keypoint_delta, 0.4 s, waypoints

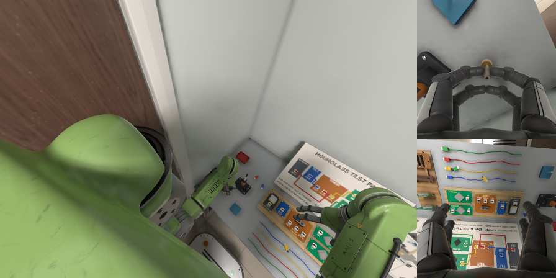R 397 603 85, 0 100 0, -75 0 66, 126, tips 18 -74 147, 18 74 147, -18 74 147, -18 -74 147. L 94 828 323, 1 100 0, -100 1 -2, 5, tips 19 11 131, 18 -10 131, -18 -7 130, -18 6 130. Base. Camera 838, 0 77 64, 100 0 0

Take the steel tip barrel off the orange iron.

R500500500i500500500m500500500r500500500 L500501501491500498512500498t500506500i500493500m500492500r500508500 B500501500
